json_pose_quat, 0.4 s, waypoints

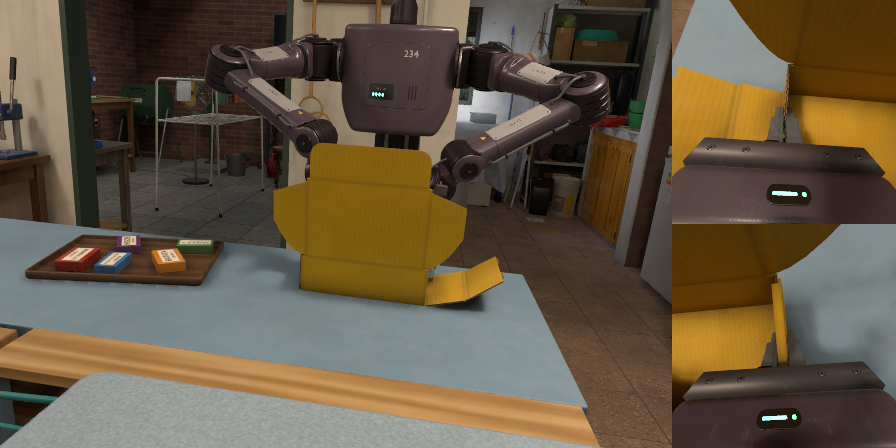R 508 -115 825, 44 -1 -90, -1 -100 0, 10. L 511 126 845, 69 0 -72, 0 -100 0, 2. Base. Camera 1494 119 1200, -95 -18 -26, -20 98 6
{"right": {"position": [0.508, -0.115, 0.825], "rotation": [0.003, 0.974, -0.004, 0.228], "gripper": 0.010}, "left": {"position": [0.511, 0.126, 0.845], "rotation": [0.001, 0.928, 0.001, 0.372], "gripper": 0.002}, "base": [0.000, 0.000, 0.000]}

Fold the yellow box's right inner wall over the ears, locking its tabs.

{"right": {"position": [0.511, -0.115, 0.812], "rotation": [0.005, 0.970, -0.007, 0.242], "gripper": 0.008}, "left": {"position": [0.511, 0.125, 0.846], "rotation": [0.001, 0.928, 0.002, 0.372], "gripper": 0.032}}
